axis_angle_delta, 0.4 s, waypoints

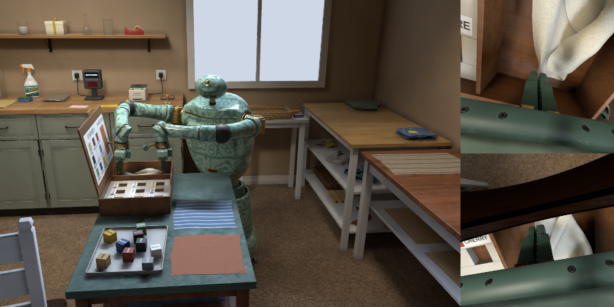R 653 -258 74, 6 -10 -99, -87 -50 -1, 3. L 537 -84 66, 0 0 -100, -82 -57 0, 2. Base. Camera 2140 1003 834, -86 -39 -33, -42 91 1

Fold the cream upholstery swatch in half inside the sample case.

right position: 0.0 0.1 5.3; rotation: 0.47 -0.88 -0.01 2.6; gripper: 0.2
left position: 0.8 0.5 5.4; rotation: 0.25 -0.32 -0.91 5.3; gripper: 0.0
base: 0.0 0.0 0.0
